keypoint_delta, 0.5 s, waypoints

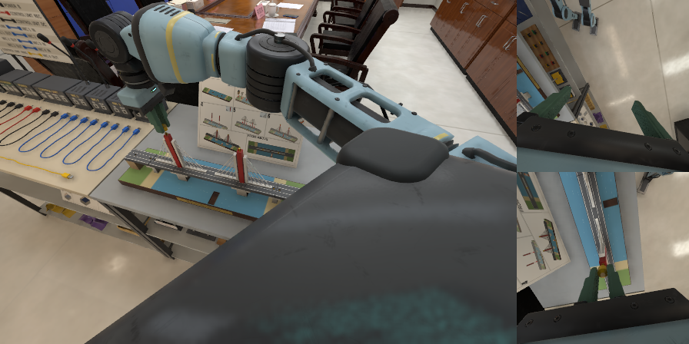R -261 343 440, 0 100 1, -29 1 -96, 17. L -421 212 -30, 0 100 0, -79 0 -62, 110. Base. Head -38 51. Camera 1393, 0 78 63, 100 0 0

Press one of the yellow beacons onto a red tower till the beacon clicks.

R501508500496501482505500514 L500500500 B500500500
